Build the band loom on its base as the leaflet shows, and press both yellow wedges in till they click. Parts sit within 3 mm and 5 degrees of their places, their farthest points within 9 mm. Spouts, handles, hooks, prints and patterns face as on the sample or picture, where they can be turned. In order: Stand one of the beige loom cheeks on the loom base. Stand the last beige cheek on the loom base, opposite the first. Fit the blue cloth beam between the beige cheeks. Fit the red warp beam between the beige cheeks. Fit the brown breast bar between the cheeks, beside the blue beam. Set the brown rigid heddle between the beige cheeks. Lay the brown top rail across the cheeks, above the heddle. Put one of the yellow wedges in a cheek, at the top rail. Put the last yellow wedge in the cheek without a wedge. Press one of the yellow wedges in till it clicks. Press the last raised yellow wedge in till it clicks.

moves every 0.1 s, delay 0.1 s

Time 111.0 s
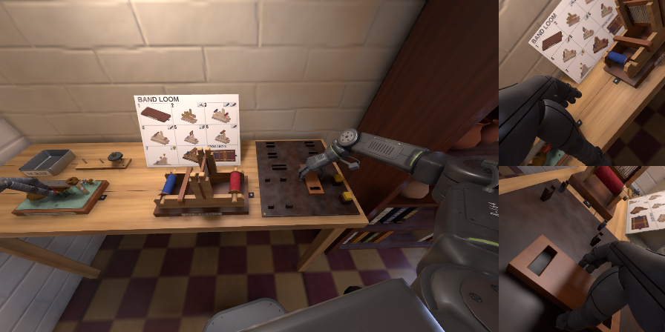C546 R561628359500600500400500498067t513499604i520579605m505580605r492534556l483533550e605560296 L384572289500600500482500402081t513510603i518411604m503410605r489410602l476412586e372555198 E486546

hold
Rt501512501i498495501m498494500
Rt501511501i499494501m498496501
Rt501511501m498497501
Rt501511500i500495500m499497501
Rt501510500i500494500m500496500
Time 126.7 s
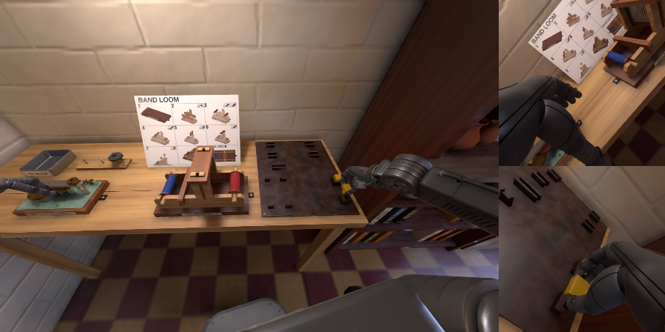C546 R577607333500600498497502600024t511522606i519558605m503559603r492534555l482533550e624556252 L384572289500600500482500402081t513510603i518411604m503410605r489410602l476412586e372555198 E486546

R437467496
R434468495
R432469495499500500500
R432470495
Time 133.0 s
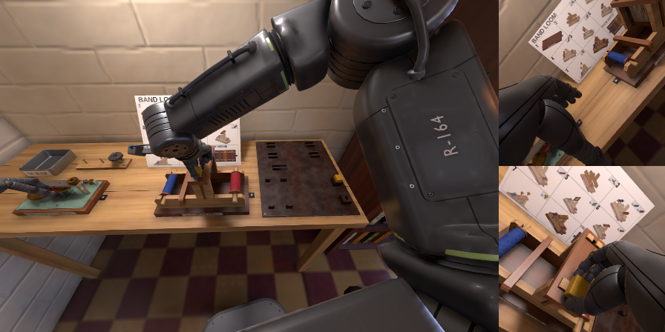C546 R461581326498600491501509600028t511520606i519560605m503561603r492534555l482533550e531502305 L384572289500600500482500402081t513510603i518411604m503410605r489410602l476412586e373555198 E486546

Rt501491499i500506500m501507501
Rt501494499i500504500
Ri500501500m502503501
Rt501500500m502499501
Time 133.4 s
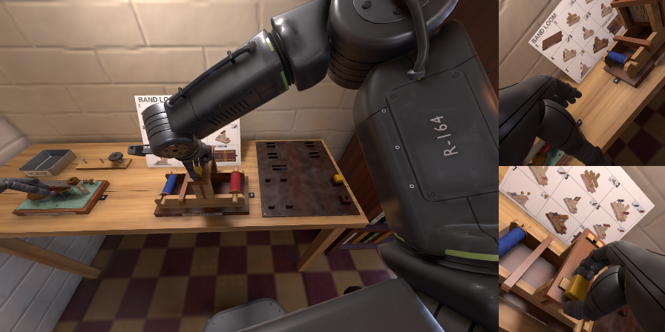C546 R461581326498600491500509600040t512513605i519565605m504567604r492534555l482533550e531502305 L384572289500600500482500402081t513510603i518411604m503410605r489410602l476412586e373555198 E486546

Rt501501500m501497501
R502498500
Ri501500500m500499500
hold
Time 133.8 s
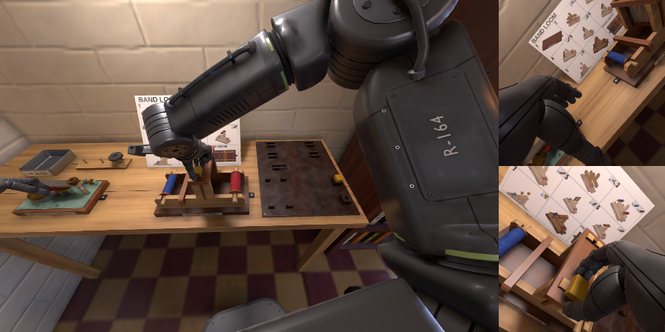C546 R461581326498600491500509600038t513514605i519564605m505564605r492534555l482533550e532502305 L384572289500600500482500402081t513510603i518411604m503410605r489410602l476412586e373555198 E486546

R501499499
hold
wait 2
R504491500t500499499i500502500m500501500e502494496
R509483501501500500500t500499499
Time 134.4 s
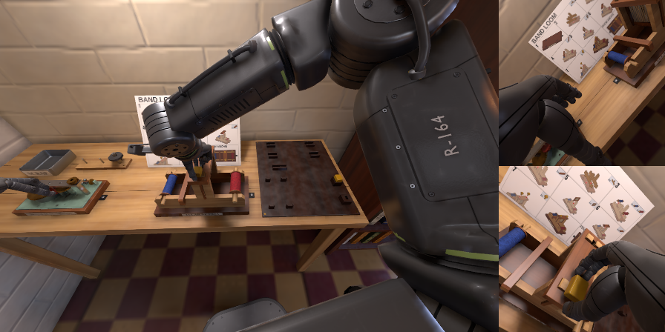C546 R461580326498600491500509600038t513514605i520564605m505565605r492534555l482533550e532502304 L384572289500600500482500402081t513510603i518411604m503410605r489410602l476412586e373555198 E486546

R520481503t500499500
R534486506
R549495510
R561502513501500500500e553497501
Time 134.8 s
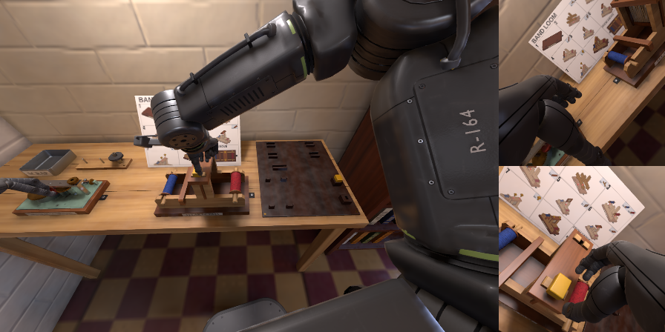C546 R469576328498600492500508600040t512513604i520566605m505565605r492534555l482533550e541499304 L385572289500600500482500402081t513510603i518411604m503410605r489410602l476412586e373555198 E486546

R569507515e559500499
R573510515501500499500e563503497
R575513514501500499500e569514500
R576515514501499499500e573524500
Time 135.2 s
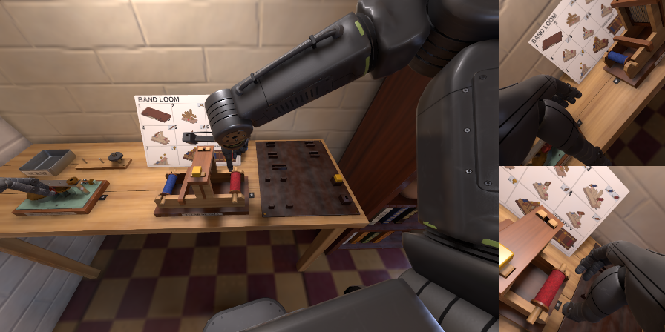C546 R494579334498600493500507600040t512513604i520566605m505565605r492534555l482533550e560499303 L384572289500600500482500402081t513510603i518411604m503410605r489410602l476412586e373555198 E486546

R576517515502499499500e577535498
R575518515e578541493
R575519515e578548486
R574519515502499499500e574552479
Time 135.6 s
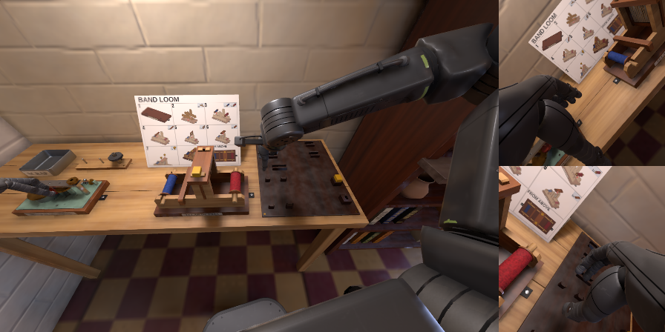C546 R514584338498600495499505600040t512513604i520566605m505565605r492534555l482533550e585511302 L384572289500600500482500402081t513510603i518411604m503410605r489410602l476412586e372555198 E486546

R574521515e573561472
R574521515502500498500e567565466
R574522515502500498500e559566460
R575523515502500498500e550563455
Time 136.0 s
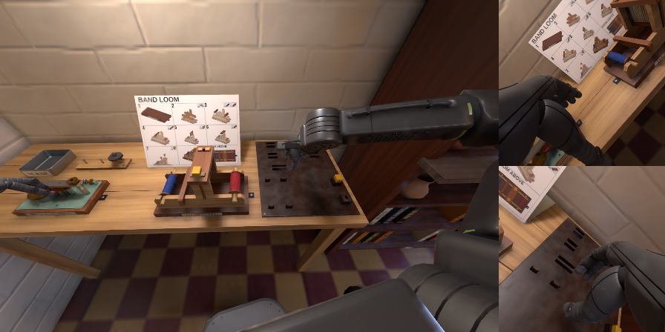C546 R539591344499600496498503600040t512513604i520566605m505565605r492534555l482533550e606530292 L384572289500600500482500402081t513510603i518411604m503410605r489410602l476412586e372555198 E486546

R575524515e541555452
R575524515502500499500e532546452
R574525515502500499500
R572526515502500499500
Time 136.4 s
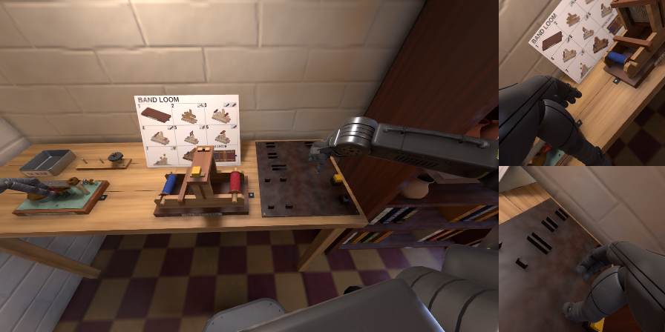C546 R559598349500600498498502600040t512513604i520566605m505565605r492534555l482533550e618546277 L384572289500600500482500402081t513510603i518411604m503410605r489410602l476412586e372555198 E486546

R569527514502500499500
R564527513
R554527510
R542524508501500499500
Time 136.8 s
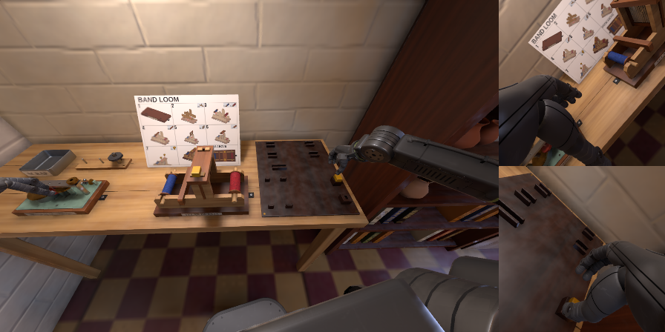C546 R579606353500600499498501600040t512513604i520566605m505565605r492534555l482533550e621552268 L384572289500600500482500402081t513510603i518411604m503410605r489410602l476412586e372555198 E486546

R527517505501500499500
R515509502
hold
hold
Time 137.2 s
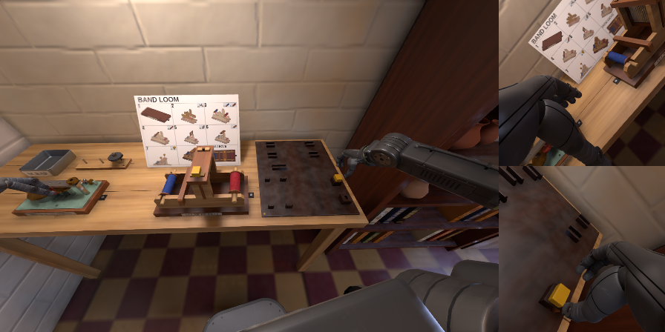C546 R586611355501600500498500600040t512513604i520566605m505565605r492534555l482533550e622553266 L384572289500600500482500402081t513510603i518411604m503410605r489410602l476412586e372555198 E486546

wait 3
R499499499
R498499499
hold
hold
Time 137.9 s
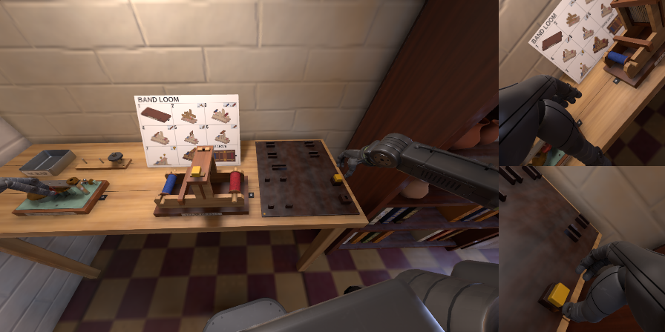C546 R586611355501600500498500600040t512513604i520566605m505565605r492534555l482533550e622553266 L384572289500600500482500402081t513510603i518411604m503410605r489410602l476412586e372555198 E486546

hold
hold
R500507499
R500515499500499500500
R500523499
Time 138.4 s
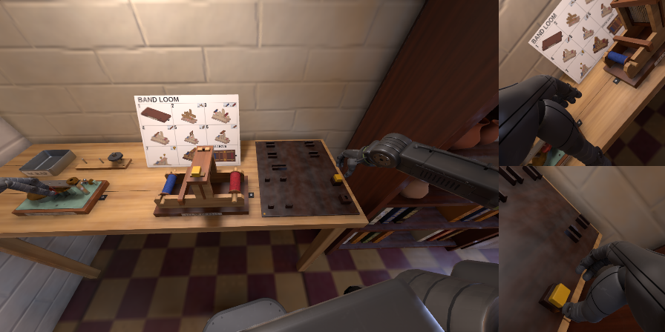C546 R586611355501600500498500600040t512513604i520566605m505565605r492534555l482533550e622553267 L384572289500600500482500402081t513510603i518411604m503410605r489410602l476412586e372555198 E486546

R500526499
R500524499
R501520499
R500513499
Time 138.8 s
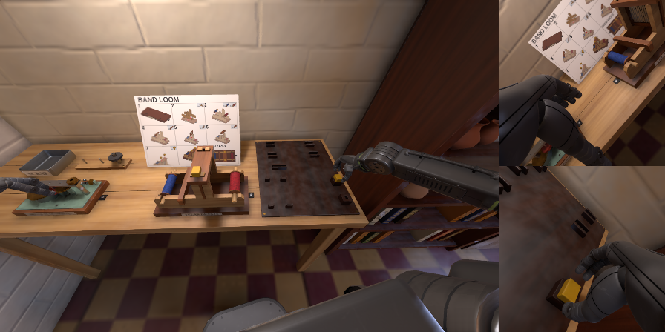C546 R586619355501600500497500600040t512513604i520566605m505565605r492534555l482533550e621552269 L384572289500600500482500402081t513510603i518411604m503410605r489410602l476412586e372555198 E486546

R500507499500500500500
hold
hold
hold
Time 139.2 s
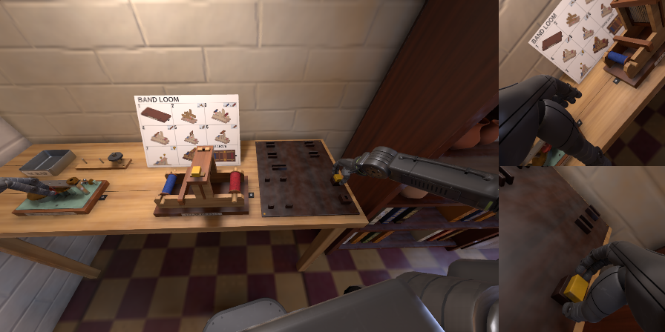C546 R586622355501600500497501600040t512513604i520566605m505565605r492534555l482533550e621552270 L384572289500600500482500402081t513510603i518411604m503410605r489410602l476412586e372555198 E486546

Rt501507500i498498500m498497500
Rt500506501i499498501m498497501
Rt500506500i500495499m498495498
Rt500507500i500495499m500495498
Rt501507500i500495499m500495498
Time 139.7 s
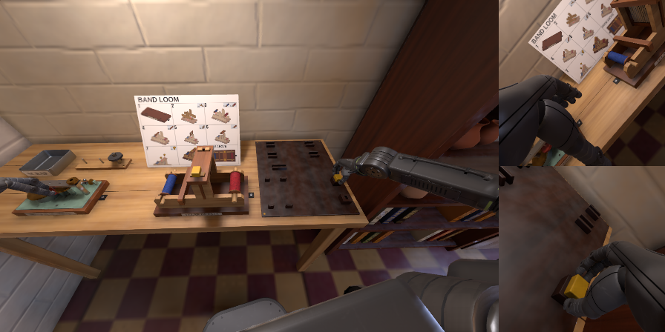C546 R586622355501600499497501600030t513519605i519562605m503561604r492534555l482533550e621552270 L384572289500600500482500402081t513510603i518411604m503410605r489410602l476412586e372555198 E486546

Rt501507500i500495499m500495498
Rt501508499i500495499m500495498
Rt500510498i499495499m500495498
Ri499495499
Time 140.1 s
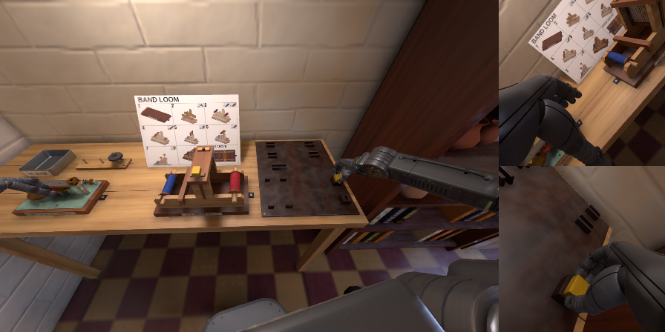C546 R586622355501600500497501600024t513522606i519559604m503558603r492534555l482533550e621552270 L384572289500600500482500402081t513510603i518411604m503410605r489410602l476412586e372555198 E486546

Rt499510498m501495498
hold
hold
R501494499
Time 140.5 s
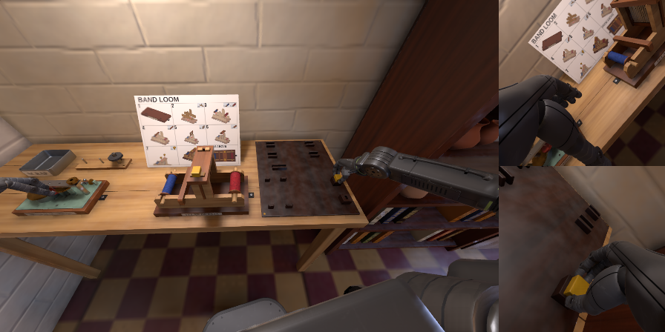C546 R586622355501600499497501600024t513522606i519559604m503558603r492534555l482533550e621552270 L384572289500600500482500402081t513510603i518411604m503410605r489410602l476412586e372555198 E486546

R501487499
R500479499
R497474499
R487470499
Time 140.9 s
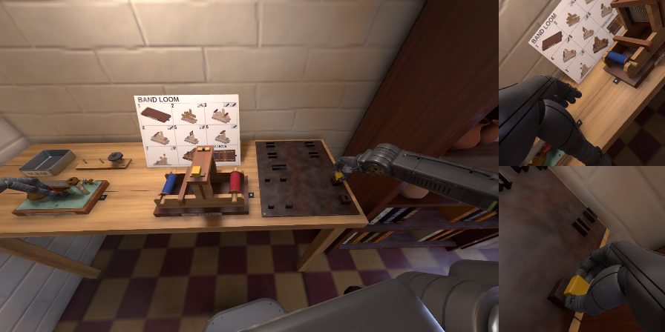C546 R585616355501600500497500600024t512522606i519559604m504558603r492534555l482533550e621553268 L384572289500600500482500402081t513510603i518411604m503410605r489410602l476412586e372555198 E486546

R476468499
R461466500499500500500
R450466499
R441466499
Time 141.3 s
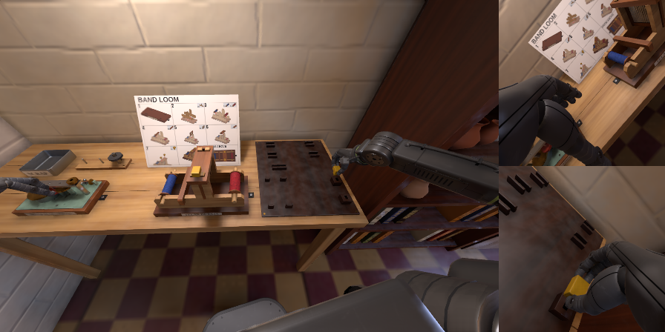C546 R574606355501600499497501600024t512522606i519558604m504558603r492534555l482533550e620551272 L384572289500600500482500402081t513510603i518411604m503410605r489410602l476412586e372555198 E486546

R436467498499500501500
R433468498
R432469498499500501500
R432470498499500501500
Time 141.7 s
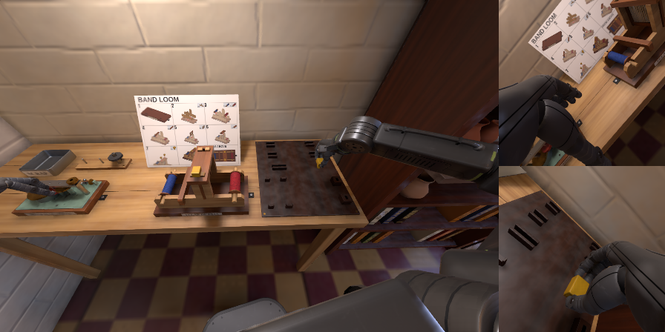C546 R553596355501600498497502600024t512522606i519558604m504558602r492534555l482533550e615544284 L384572289500600500482500402081t513510603i518411604m503410605r489410602l476412586e372555198 E486546

R431471498498500501500
R431472498
R430473498498500501500e452469545
R430474498e447459540
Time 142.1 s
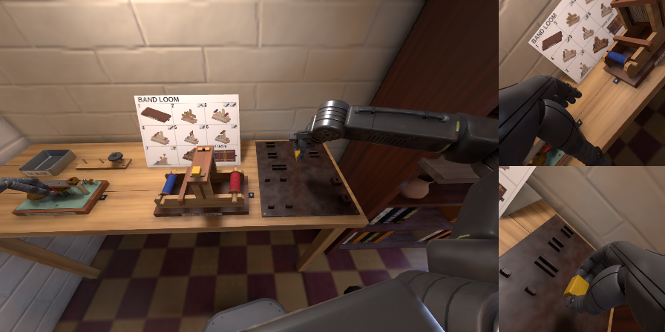C546 R534588354500600496497504600024t512522606i519558604m504558602r492534555l482533550e603537298 L384572289500600500482500402081t513510603i518411604m503410605r489410602l476412586e372555198 E486546

R430475498499500501500e442452534
R431475499499501501500e437451528
R431475499e435458524
R430476498499501501500e432462519
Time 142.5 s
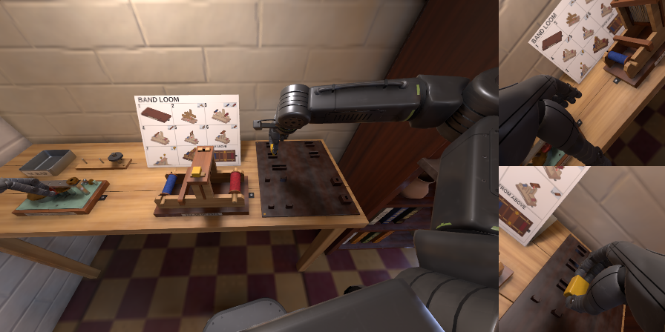C546 R512581354499600495498505600024t512522606i519558604m504558602r492534555l482533550e584522308 L384572289500600500482500402081t513510603i518411604m503410605r489410602l476412586e372555198 E486546

R430478498499500501500e431467514
R429479498499500501500e431474511
R429481498499500501500e429477506
R429482498499500501500e428481502
